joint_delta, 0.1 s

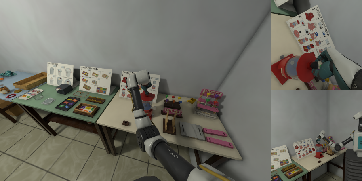R joints 49 -7 83 -30 -94 -3, 609 -264 254, -7 -33 -94, 98 -21 0, 13, tips 14 28 124, 17 67 125, 7 45 63, -10 43 56, -22 42 51. Torso joints 364. Base. Camera 92 -25 681, 78 -22 -59, -27 -96 1

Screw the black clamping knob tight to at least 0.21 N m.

R510495471460495552487t510534485i504467486m500500500r500500500l501499501 B500500500
